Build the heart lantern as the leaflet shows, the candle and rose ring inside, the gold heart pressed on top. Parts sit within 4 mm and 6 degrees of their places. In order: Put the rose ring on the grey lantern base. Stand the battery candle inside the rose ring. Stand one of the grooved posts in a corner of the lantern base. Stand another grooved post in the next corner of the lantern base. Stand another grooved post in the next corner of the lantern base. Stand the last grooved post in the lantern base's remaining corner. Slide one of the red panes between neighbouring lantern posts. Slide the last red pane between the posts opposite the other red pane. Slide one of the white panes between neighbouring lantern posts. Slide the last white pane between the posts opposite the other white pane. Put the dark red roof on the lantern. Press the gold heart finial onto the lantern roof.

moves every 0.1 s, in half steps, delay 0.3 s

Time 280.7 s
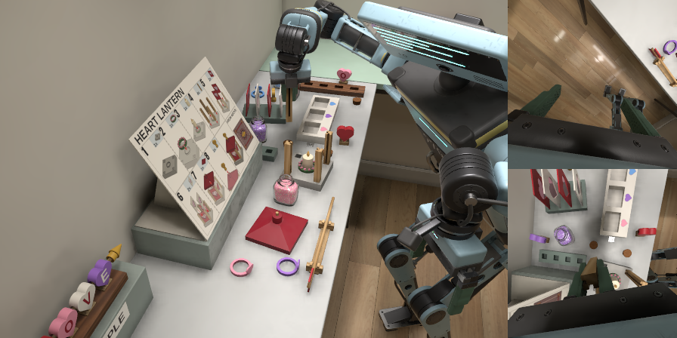C538 R521674553497596527600500510018e551634608 L570660372500600500477500597110e645621362

R512506480500444500500
R513508477500444500500
R511510476499444498500
R511518476499444498500e503506508
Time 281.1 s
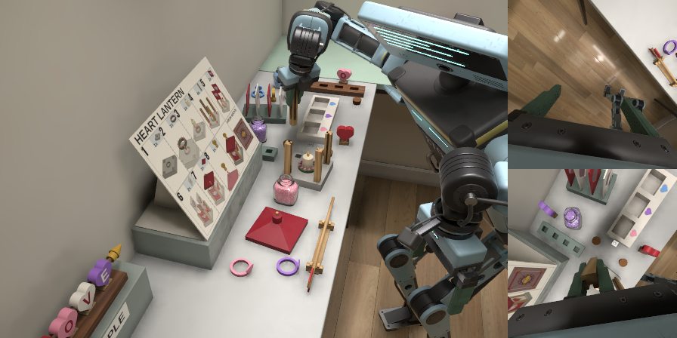C538 R524675548485596523583500556018e551636609 L570660372500600500477500597110e645621362

R511530478500448500500e502510506
R508548484498460501500e501522507
R507562489499474498500e499526508
R503562495499488498500
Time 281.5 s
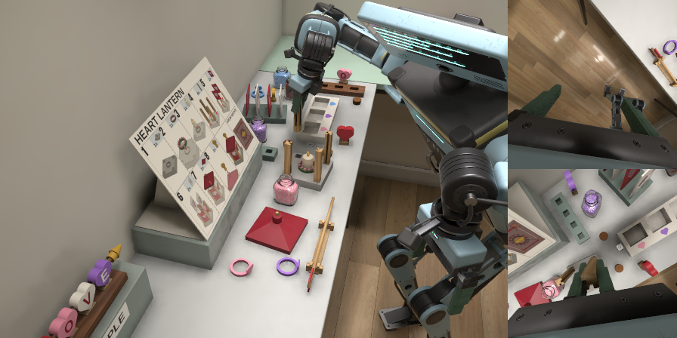C538 R527679543477596515553500585018e552638610 L570660372500600500477500597110e645621362

R502552499500496500500
R500534500
R500518500
R500508500
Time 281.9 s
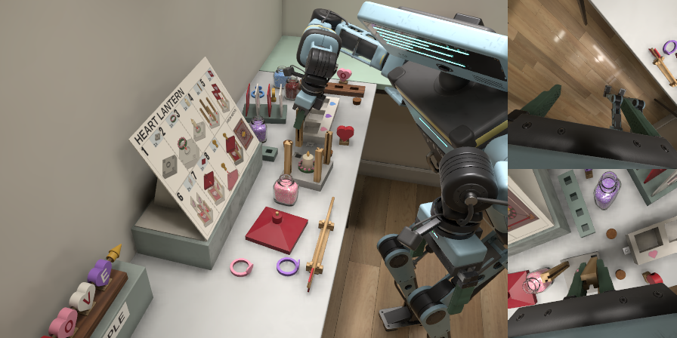C538 R528691541475596511542500591018e551642611 L570660372500600500477500597110e645621362

hold
hold
hold
hold
